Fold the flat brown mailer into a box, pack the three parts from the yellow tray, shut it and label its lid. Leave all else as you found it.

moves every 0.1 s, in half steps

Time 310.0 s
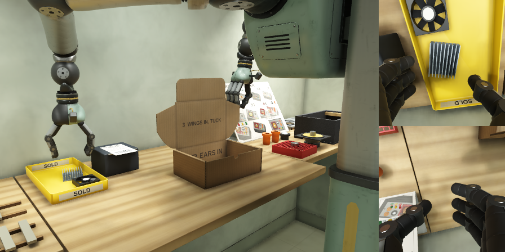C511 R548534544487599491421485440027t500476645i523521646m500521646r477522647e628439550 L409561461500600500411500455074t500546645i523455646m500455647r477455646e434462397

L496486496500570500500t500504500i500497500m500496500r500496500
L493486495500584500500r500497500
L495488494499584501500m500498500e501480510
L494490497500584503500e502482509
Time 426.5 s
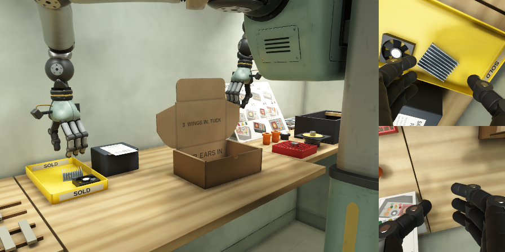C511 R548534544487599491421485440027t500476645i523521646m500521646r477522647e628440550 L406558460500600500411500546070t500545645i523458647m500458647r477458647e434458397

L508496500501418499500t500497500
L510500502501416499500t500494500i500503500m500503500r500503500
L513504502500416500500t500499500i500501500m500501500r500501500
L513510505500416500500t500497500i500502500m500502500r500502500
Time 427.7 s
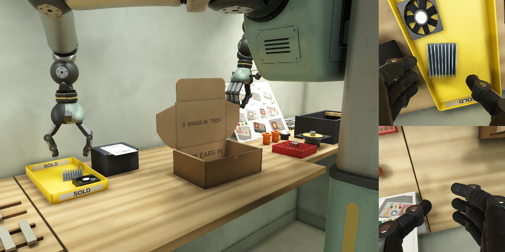C511 R548534544487599491421485440027t500476645i523521646m500521646r477522647e628440550 L408560461500600500404500473070t500544645i523457647m500457647r477457647e434461397

L494484497500580500500e501476510
L493488495500582500500i500496500e500482508
L493492495500584500500
L493494495501584501500
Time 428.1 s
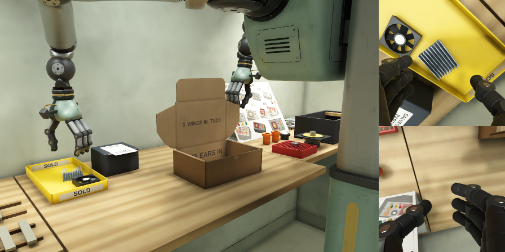C511 R548534544487599491421485440027t500476645i523521646m500521646r477522647e628440550 L407558460500600500406500534080t500550645i523452647m500452647r477452647e434456397

L495500494501584501500
L492504494499584501500
L490508495499582501500
L493512495500578500500
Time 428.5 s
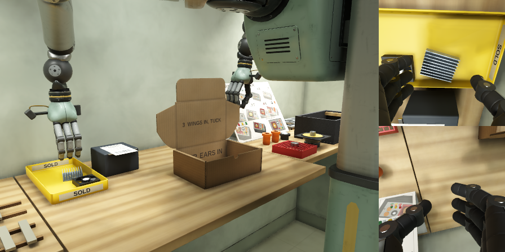C511 R548534544487599491421485440027t500476645i523521646m500521646r477522647e628440550 L405560459500600500443500582081t500550645i523452647m500452647r477452647e434455398

L495508494500548500500
hold
L501498499
hold
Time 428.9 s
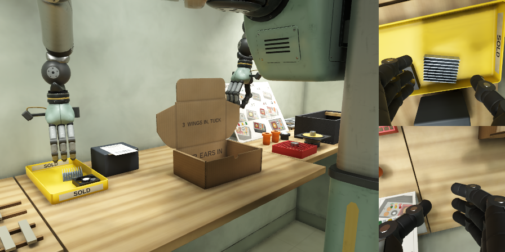C511 R548534544487599491421485440027t500476645i523521646m500521646r477522647e628440550 L404561459500600500456500590081t500550645i523452647m500452647r477452647e434455399

L504498499500494500500t500497500i500501500m500502500r500502500
L506492500500466500500t500494500i500505500m500505500r500505500
L508488500500434500500
L510488502501418501500i500505500m500504500r500504500
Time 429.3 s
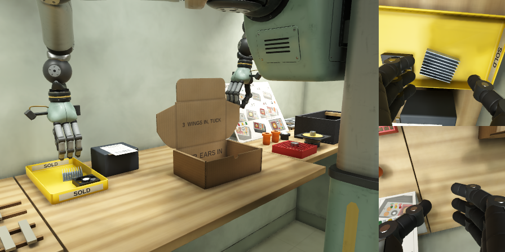C511 R548534544487599491421485440027t500476645i523521646m500521646r477522647e628440550 L405559459500600500429500570072t500545645i523456647m500456647r477456647e434455398

L508488500500416500500t500494500m500503500r500504500
L510492502500414500500t500503500i500501500m500501500r500501500
L510496502500416500500t500501500m500501500r500501500
L510500502501416499500t500501500
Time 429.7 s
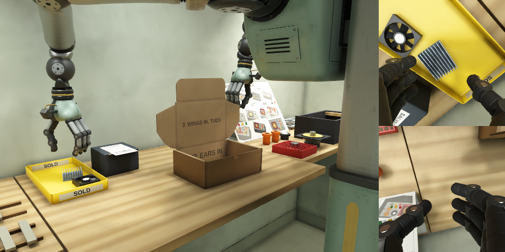C511 R548534544487599491421484440027t500476645i523521646m500521646r477522647e628440550 L406558460500600500401500514070t500545645i523457647m500457647r477458647e434458397

L513504502501416499500e498510504
L514510503500414500500
L513512505500420500500
L508508500500452500500
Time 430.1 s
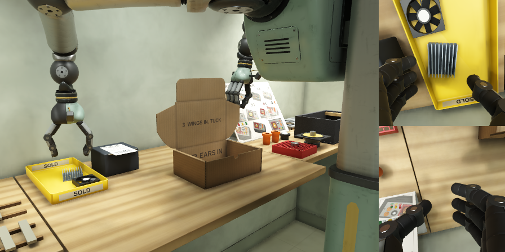C511 R548534544487599491421484440027t500476645i523521646m500521646r477522647e628440550 L409561461500600500410500457070t500545645i523457647m500457647r477458647e434461397

L504502499500482500500
hold
hold
L499492499500536500500t500502500i500498500m500498500r500498500
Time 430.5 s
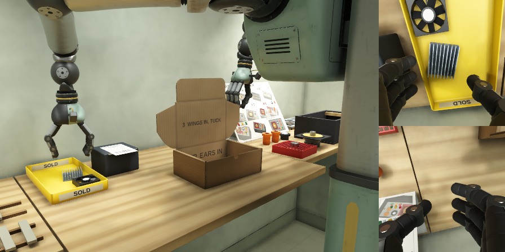C511 R548534544487599491421485440027t500476645i523521646m500521646r477522647e628440550 L409561461500600500410500456070t500545645i523457647m500457647r477458647e434462397

L494486497500570500500t500505500i500495500m500495500r500494500
L493486495500586500500i500495500m500494500
L495488494500584500500t500504500i500496500m500496500
L496492496501584501500e500478506
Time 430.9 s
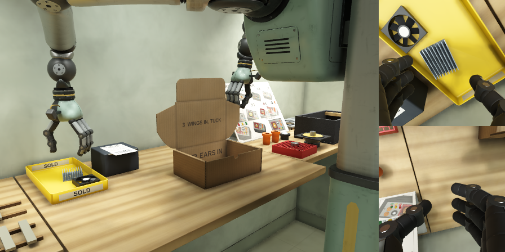C511 R548534544487599491421485440027t500476645i523521646m500521646r477522647e628440550 L407558460500600500401500517079t500549645i523452647m500452647r477452647e434459396

L496494496500586500500e498480510
L493498495499584501500
L492506494499584501500
L490510495501584501500
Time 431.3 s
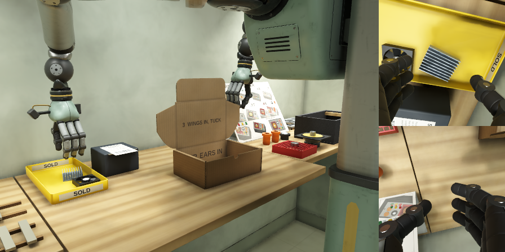C511 R548534544487599491421485440027t500476645i523521646m500521646r477522647e628439550 L405559459500600500431500572080t500549645i523452647m500452647r477452647e434456398

L490512495500580500500
L494508497500550500500
hold
hold
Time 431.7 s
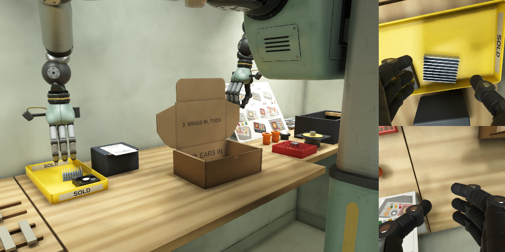C511 R548534544487599491421485440027t500476645i523521646m500521646r477522647e628439550 L404561459501600500455500589080t500549645i523452647m500452647r477452647e434455399

L503498497
L503498497500494500500t500497500i500501500m500501500r500502500
L504492499500466500500t500494500i500505500m500505500r500505500
L507486502500434500500
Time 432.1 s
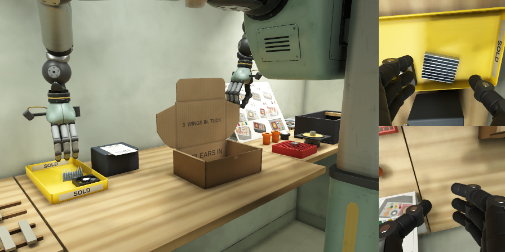C511 R548534544487599491421485440027t500476645i523521646m500521646r477522647e628439550 L404560459500600500440500580074t500546645i523454647m500454647r477455647e434456398

L510486502500420500500i500505500m500505500r500505500
L510490502500420500500i500504500m500504500r500504500e500506503
L510492502500418500500t500498500e497504503
L510494502500416500500t500497500i500501500e498506504
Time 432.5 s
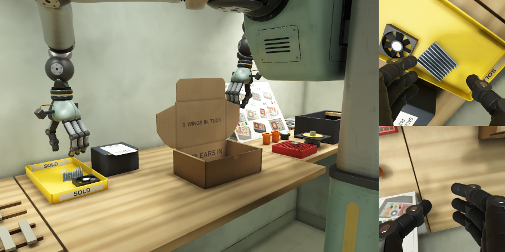C511 R548534544487599491421484440027t500476645i523521646m500521646r477522647e628440550 L406558460500600500405500531067t500544645i523459647m500459647r477459647e434457397

L511498503500418500500t500491500i500504500m500504500r500504500
L513504502501418499500t500499500i500501500m500501500r500501500
L514512503501418499500
L513514502500422500500r500499500
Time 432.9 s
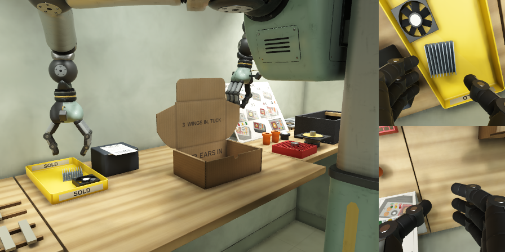C511 R548534544487599491421484440027t500476645i523521646m500521646r477522647e628440550 L408559460500600500403500477062t500540645i523460647m500460647r477460647e434460396

L507508502500452500500
L503502500500482500500
hold
hold
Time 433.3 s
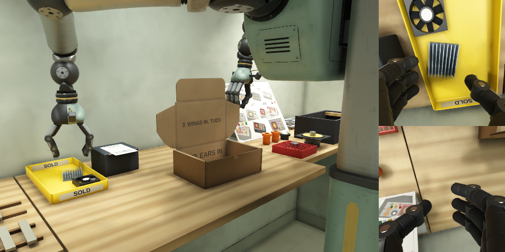C511 R548534544487599491421485440027t500476645i523521646m500521646r477522647e628440550 L409561461500600500410500457064t500542645i523460647m500460647r477460647e434462397

L500492497500534500500t500502500i500498500m500498500r500498500
L496486496500570500500t500505500i500495500m500495500r500495500
L493486495501582501500t500508500i500492500m500492500r500492500
L496488496500584500500m500493500e500480508
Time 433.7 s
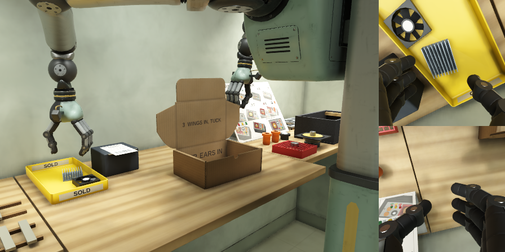C511 R548534544487599491421485440027t500476645i523521646m500521646r477522647e628440550 L408559460500600500400500504074t500547645i523454647m500455647r477455647e434460396

L496492496499584501500e501480513
L494494497499584501500e499484511
L493500495500584500500
L490504495500584500500
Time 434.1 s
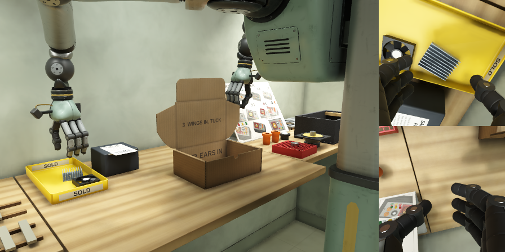C511 R548534544487599491421484440027t500476645i523521646m500521646r477522647e628440550 L406559460500600500422500562080t500549645i523452647m500452647r477452647e434456397

L490510495500582500500
L492512494501578501500
L494508497501548501500
hold
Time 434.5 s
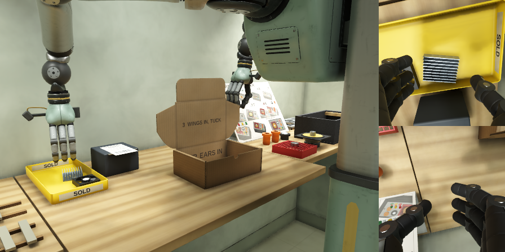C511 R548534544487599491421485440027t500476645i523521646m500521646r477522647e628440550 L404561459500600500457500590080t500550645i523452647m500452647r477452647e434456398

L501498499500502500500
L503498497
L503496497500494500500t500497500i500501500m500501500r500502500
L506492500500466500500r500501500
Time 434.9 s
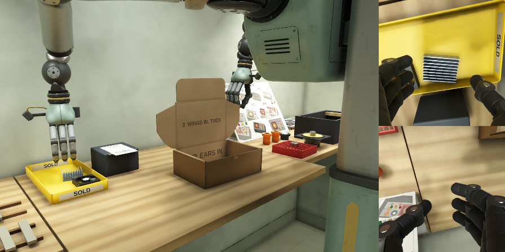C511 R548534544487599491421485440027t500476645i523521646m500521646r477522647e628440550 L404561459501600500455500589080t500549645i523452647m500452647r477452647e434456398

L508488500500434500500t500490500i500504500m500504500r500504500
L510486502500418500500t500499500i500502500m500503500r500502500e499502501
L510488502500416500500t500496500i500503500m500503500r500503500
L510492502500416500500t500503500i500501500m500501500r500501500
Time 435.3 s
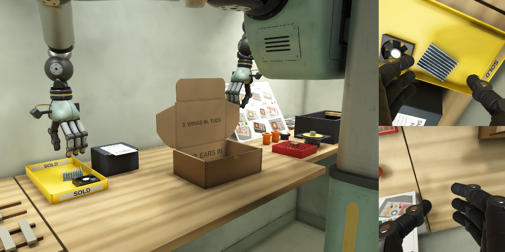C511 R548534544487599491421485440027t500476645i523521646m500521646r477522647e628439550 L406558460500600500411500546072t500544645i523455647m500455647r477455647e434456397

L511498501500416500500
L510500502500416500500
L513504502501414499500
L513510502501416499500
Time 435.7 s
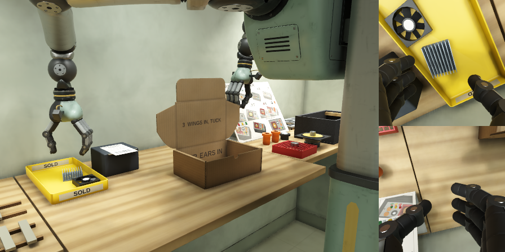C511 R548534544487599491421485440027t500476645i523521646m500521646r477522647e628439550 L408559460500600500401500485074t500546645i523455647m500455647r477455647e434460396

L513512502500422500500
L507508502500452500500
L504502502500484500500
hold
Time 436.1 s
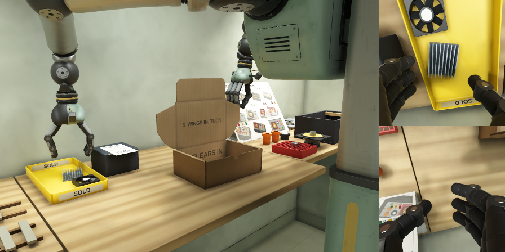C511 R548534544487599491421485440027t500476645i523521646m500521646r477522647e628439550 L409561461500600500410500457074t500546645i523455647m500455647r477455647e434463397

hold
L499492496500534500500t500502500i500498500m500498500r500498500e501488504
L496486496500568500500t500504500i500496500m500496500r500496500e501478507
L493484495500584500500
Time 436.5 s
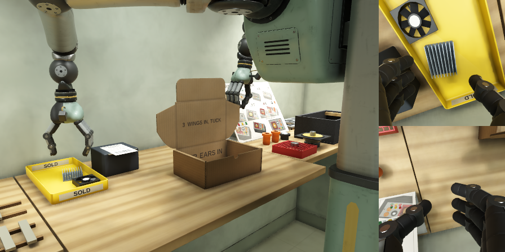C511 R548534544487599491421484440027t500476645i523521646m500521646r477522647e628440550 L408559461500600500401500488078t500548645i523453647m500453647r477453647e434460397

L494486497500584500500i500498500
L496494496499582501500t500501500
L494496497500584503500
L493500495500584500500
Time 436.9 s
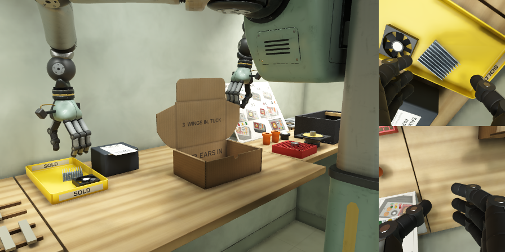C511 R548534544487599491421484440027t500476645i523521646m500521646r477522647e628440550 L406558460500600500413500549081t500550645i523452647m500452647r477452647e434457397

L492502494500582500500
L490510495500582500500e501492516
L490514495500578500500e502492520
L494508497501548501500
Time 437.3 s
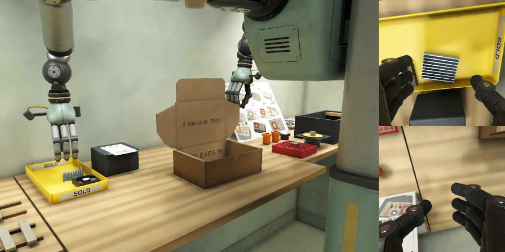C511 R548534544487599491421485440027t500476645i523521646m500521646r477522647e628440550 L404561459501600500453500589081t500550645i523452647m500452647r477452647e434455399

L500502497
L503498497500502500500
hold
hold
L506492500500464500500t500498500i500501500m500501500r500502500
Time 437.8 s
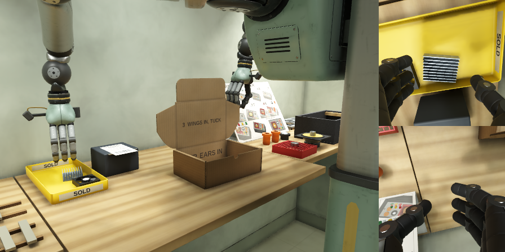C511 R548534544487599491421485440027t500476645i523521646m500521646r477522647e628440550 L404561459501600500456500590081t500550645i523452647m500452647r477452647e434455399

L508486500500430500500t500495500i500505500m500505500r500505500
L508486500500418500500
L510490502500416500500i500505500m500505500r500505500
L510492502500416500500i500504500m500505500r500504500
